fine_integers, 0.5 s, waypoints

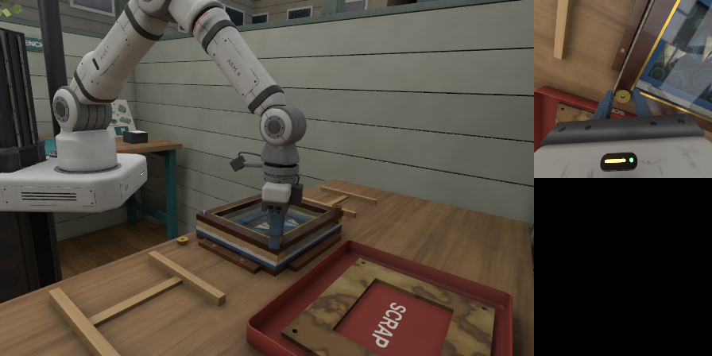R 556 -332 77, 0 0 -100, 29 96 0, 36. Base. Camera 466 -892 351, 11 96 -26, 99 -10 5
55629,-33174,7727,4572,31027,-54,3556,0,0,0

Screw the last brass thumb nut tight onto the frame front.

54684,-32576,11227,1619,31324,-45,3556,3,-4,5
